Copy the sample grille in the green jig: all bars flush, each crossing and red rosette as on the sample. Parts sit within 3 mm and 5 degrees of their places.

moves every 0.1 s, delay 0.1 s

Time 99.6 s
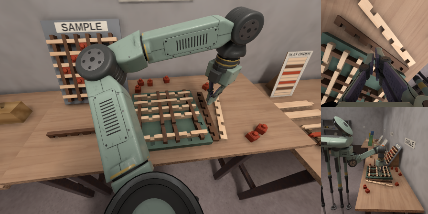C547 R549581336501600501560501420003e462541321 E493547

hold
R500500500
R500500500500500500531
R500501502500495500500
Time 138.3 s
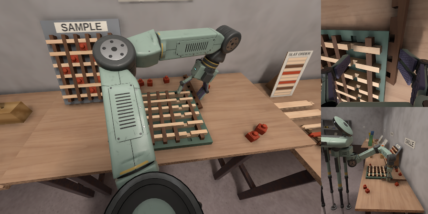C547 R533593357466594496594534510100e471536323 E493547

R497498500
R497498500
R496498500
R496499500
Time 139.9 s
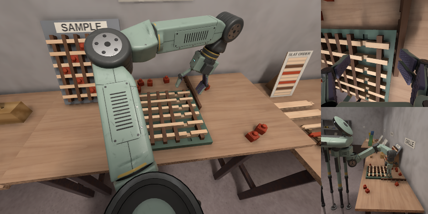C547 R531584357466594496593534510100e470532320 E493547

R505501507500500499460
R509502513500500499460
R512504516500500498460
R512504517501500498460
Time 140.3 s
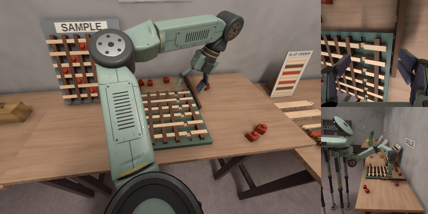C547 R532584360467594496594533510095e472533321 E493547

R512503517501500498460
R512503517501500498460
R513504518501500498460
R512504517501500498466
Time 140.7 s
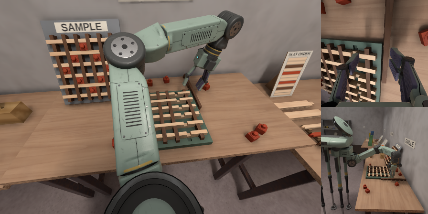C547 R538585367470595496595531510061e478536324 E493547

R511503516500500498500
R509502514
R506502508
R502501502
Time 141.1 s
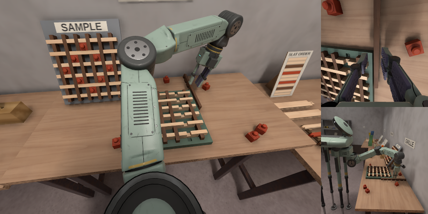C547 R543587374472596496595528511027e485538327 E493547

R500500500
hold
R500501500
R498508500
R495516499
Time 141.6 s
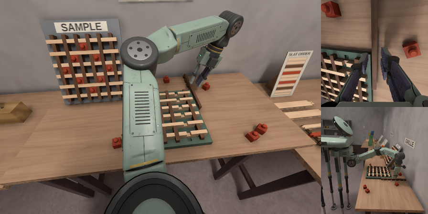C547 R543587374472596497595528510027e485539327 E493547

R494518499
R496514500501500499500
R498508500
hold
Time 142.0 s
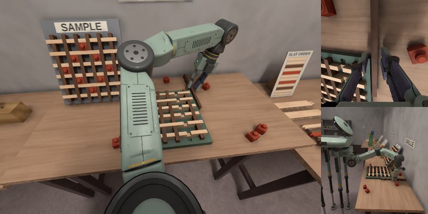C547 R541594374472596497595528511027e482541328 E493547

hold
R500500500500500500479
hold
hold
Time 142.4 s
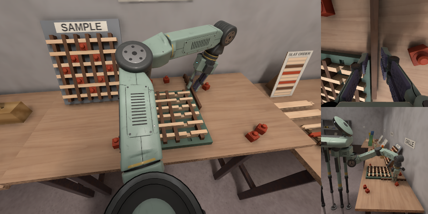C547 R541594374473596497596527511026e481541328 E493547

hold
hold
hold
hold
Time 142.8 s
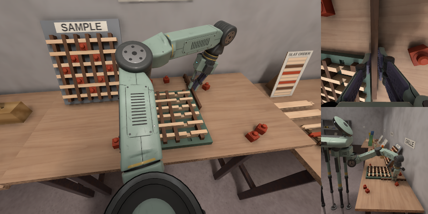C547 R541594374473596497596527511014e481541328 E493547

hold
hold
hold
R502491500
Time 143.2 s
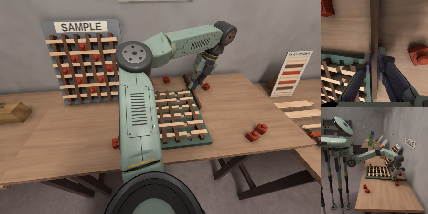C547 R541594374473596497596527511013e481541328 E493547

R505481500
R507467497500500499500
R505461490500500498500
R493471473500500495500
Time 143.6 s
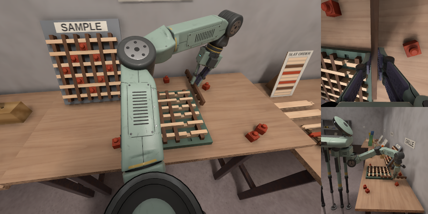C547 R543584373474596497596526511013e484538327 E493547

R479486457501500492500
R470496449501500490500e435496476
R469500447500500490500
R470501448499500490500
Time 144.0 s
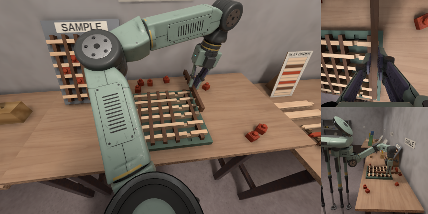C547 R536579358484599500598516511013e466533319 E493547

R471502449499500490500
R475506458499500492500
R482511469499499494500
R491513482
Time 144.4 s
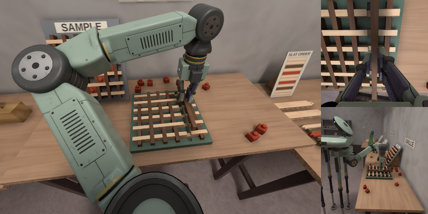C547 R523580336498600501599502511013e443536306 E493547

R496511493499500499500
R499507499
hold
hold
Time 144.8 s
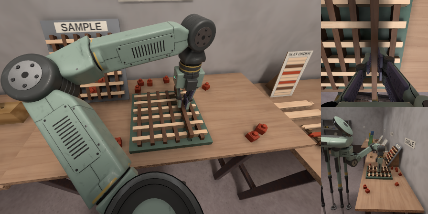C547 R521584333500600500599500511013e438539303 E493547

hold
R500504501
R500508501
R500509500
R500508500
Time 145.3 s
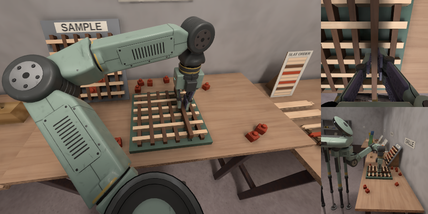C547 R521586333500600500599500511013e437539303 E493547

R500507500
R500506500
R500503500
R500502500
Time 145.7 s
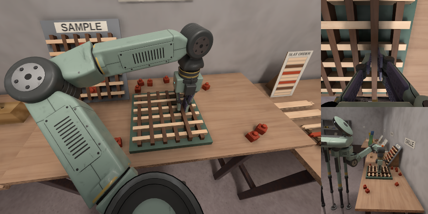C547 R521589333500600500599500511013e437540303 E493547

R500501500501500500500
hold
hold
R500500500500500500514
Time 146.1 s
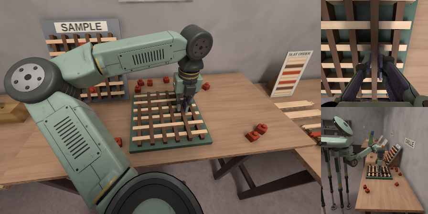C547 R521590333500600501599500511013e437541303 E493547

hold
hold
hold
hold
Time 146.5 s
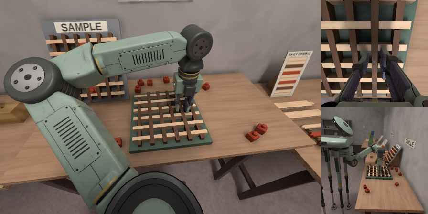C547 R521590333500600501599500511024e437541303 E493547

hold
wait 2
R497495499
R494491499499500500500
R490493499
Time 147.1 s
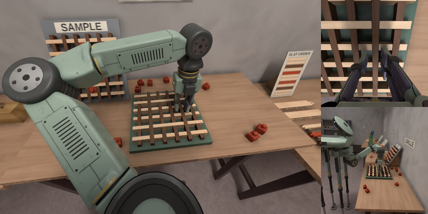C547 R520588333500600501599500511027e436540303 E493547

R488499498
R491504498e492507496
R497507500
R500508501
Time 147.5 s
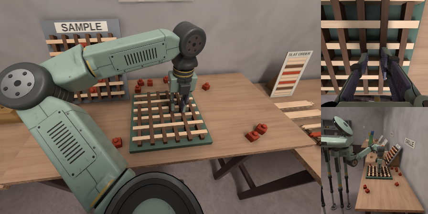C547 R517588333500600500599500511027e434542300 E493547

R500506500
hold
hold
R497493498500501500500
R491485494500503500500
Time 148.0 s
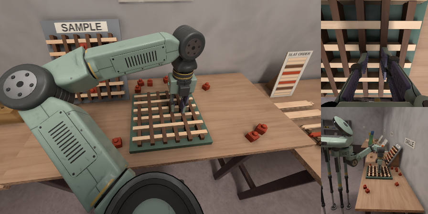C547 R517590333500600500599500511027e433543301 E493547

R477484486500509500500
R462489477500516500500
R450495471500520500500e464517454
R445498468500522500500e464510438
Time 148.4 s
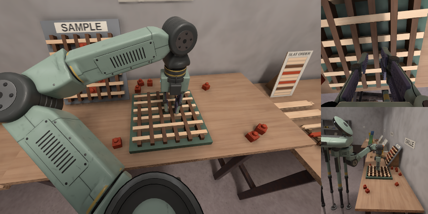C547 R508584327500600501600500498027e426545293 E493547

R445500467499522501500e470499425
R445500467499522501500e478497419
R444500466499523501500e484502416
R446500467499522500500e494503419
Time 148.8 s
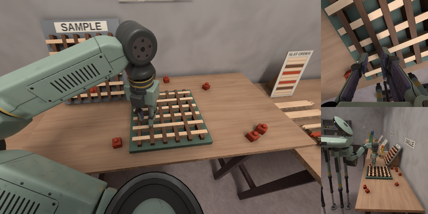C547 R484583313500600501594500466027e413547262 E493547

R453501472499519500500e501502428
R462502477499515501500e505501443
R475504485499511501500e506499463
R488505493e504498481
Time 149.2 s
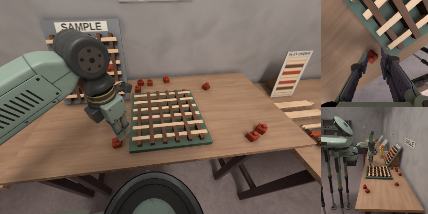C547 R464584301501600501581500441027e412549232 E493547

R496504498500502501500e503497493
hold
R500500500500500500500
hold
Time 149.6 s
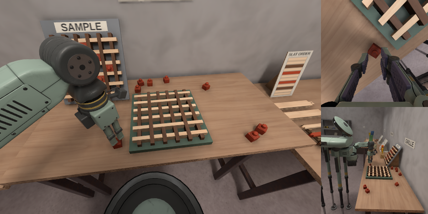C547 R461585299500600500578500437027e413549227 E493547

hold
R500504500
R500508501
hold
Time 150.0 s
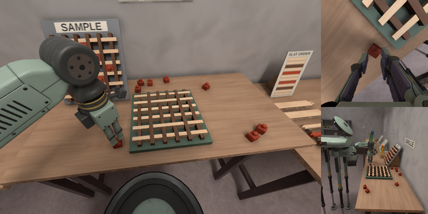C547 R461586300500600500578500437027e413549227 E493547

R500502500
hold
hold
R500505500
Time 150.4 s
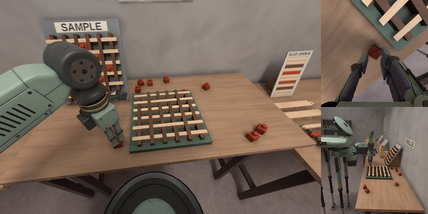C547 R461588300500600500578500437027e412550227 E493547

R500510500
R500510500
R500507500
R501504500
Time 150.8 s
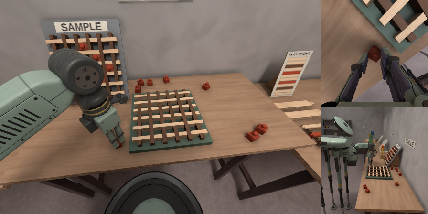C547 R461591300500600500578500437027e412551226 E493547

hold
hold
R499500500500500500479
hold
R500500500
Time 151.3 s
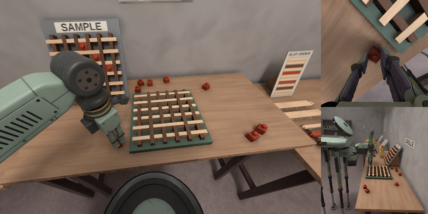C547 R461592300500600500578500437027e412552227 E493547

hold
hold
hold
hold
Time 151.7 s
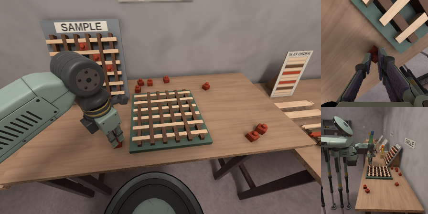C547 R461592300500600500578500437014e412552226 E493547

hold
hold
hold
R500490500
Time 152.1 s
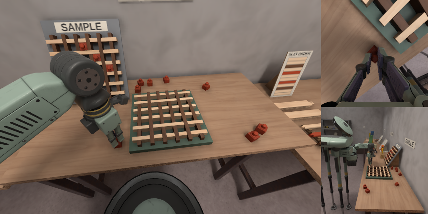C547 R461592300500600500578500437013e412552226 E493547

R500478500
R503464504
R508457511499502500500
R521468527499505500500
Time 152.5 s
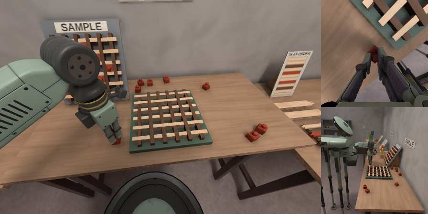C547 R461583300500600501578500437013e413548228 E493547

R532487542500507500500e505476560
R538497551500508500500e505486574
R538501550501508500500e509491570
R532509542501506500500
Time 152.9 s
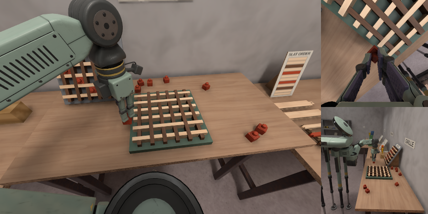C547 R471574313500600499573499432013e415538251 E493547

R523516530501504500500
R512517516502503499500
R504514506
R500508501
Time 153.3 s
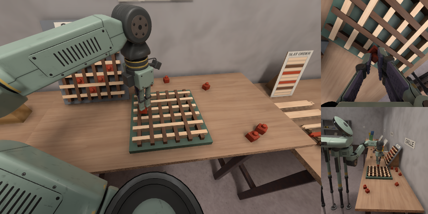C547 R483579329500600499567500426013e419536268 E493547

hold
hold
hold
R500501500500498500500
R500501500500495500500
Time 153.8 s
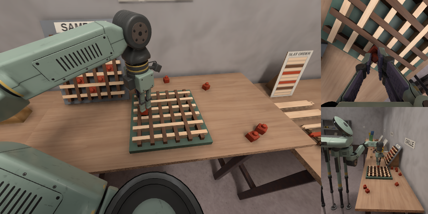C547 R483581329500600500567500425013e418537268 E493547

R500501499500494500500
R500501499499494500500
R500501499499495500500e500501501
R500501500500495500500e498506504
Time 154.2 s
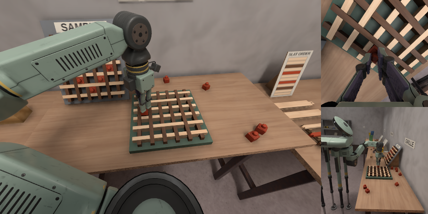C547 R483582329500600500572500431013e419536267 E493547

R500504500e496511506
R500506500e496512506
R500509500e497509504
R500510500e498506502
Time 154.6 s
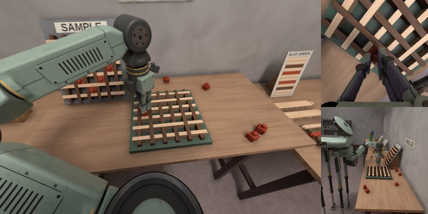C547 R483583329500600500575500434013e417540269 E493547

R500509500
R500507500
R500505500
R500504500
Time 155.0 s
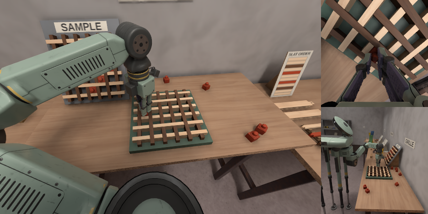C547 R483587329500600500575500434013e417542270 E493547

R500503500
R500502500
hold
R500501500
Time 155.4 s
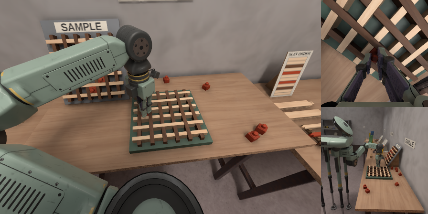C547 R483589329500600500575500434013e416543270 E493547

hold
hold
R500500500500500500514
hold
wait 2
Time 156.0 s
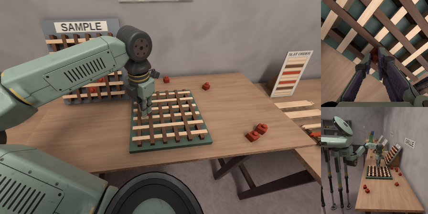C547 R483589329500600500575500434017e416543270 E493547

hold
hold
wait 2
R499491501
R498481506499503501500
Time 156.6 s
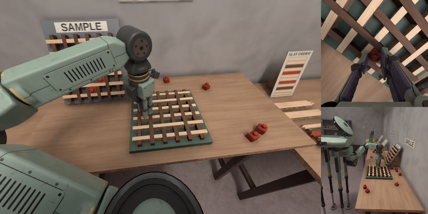C547 R483589329500600500575500434027e416543270 E493547

R495479522498510503500
R491484539496518504500
R488492553495524506500
R486497560495528507500
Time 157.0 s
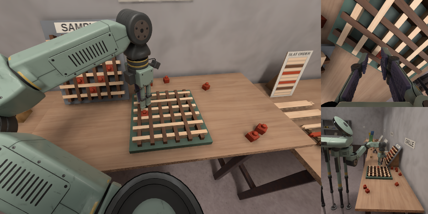C547 R481582335498600498568500427027e420540278 E493547

R486500562497529508500
R485502561498528509500
R487505553499524508500
R490509541500519506500
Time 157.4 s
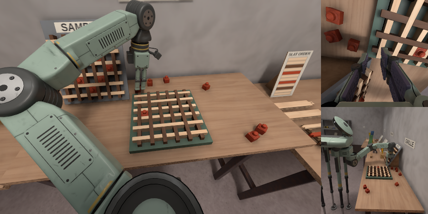C547 R475580363485599494530499404027e431542297 E493547

R494511525501512504500
R497511510501505502500
R499507503
hold
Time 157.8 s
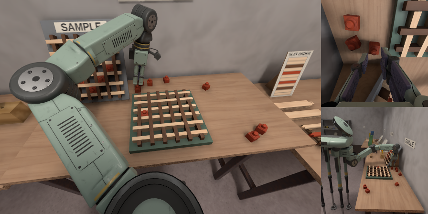C547 R472584375478598496512499401027e436544304 E493547

R500501500
hold
hold
R500503500
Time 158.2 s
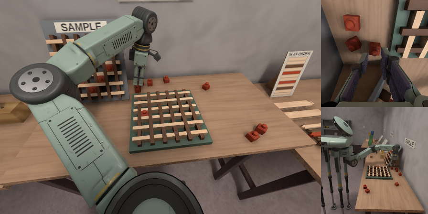C547 R472585375478598497511500401027e435544304 E493547

R499505500
R499504500500500501500
hold
hold
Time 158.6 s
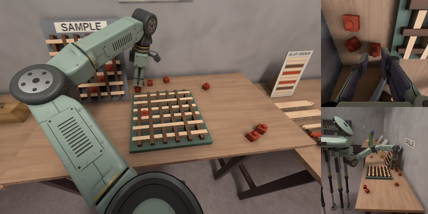C547 R472586375478597497511500401027e435545304 E493547

hold
R499505500
R498510500
R497511500
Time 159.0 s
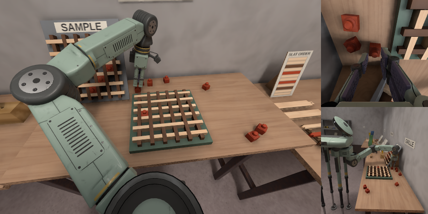C547 R472587375477597497511500401027e435545304 E493547

R498508499
R499504499
R499502500
hold
